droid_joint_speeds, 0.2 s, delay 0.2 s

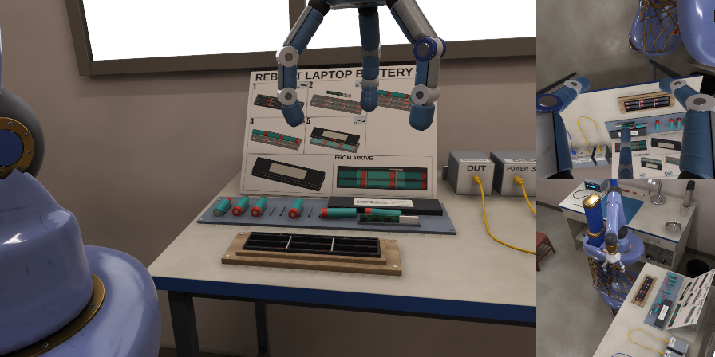R joints 13 -2 -52 112 -2 70 -117, 199 -313 257, 0 1 -100, 60 80 0, 107, tips 0 -64 147, 52 30 147, -52 30 147. Torso joints 477. Base. Camera -195 -334 315, 91 27 -31, 26 -96 -5

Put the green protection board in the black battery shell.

[-0.01, 0.38, 0.00, -0.14, 0.35, -0.11, 1.07, 0.45, 0.000, 0.023, 0.000, -0.032, -0.020, 0.000, 0.032, -0.016, 0.000, 0.000, 0.000, 0.000, 0.00]
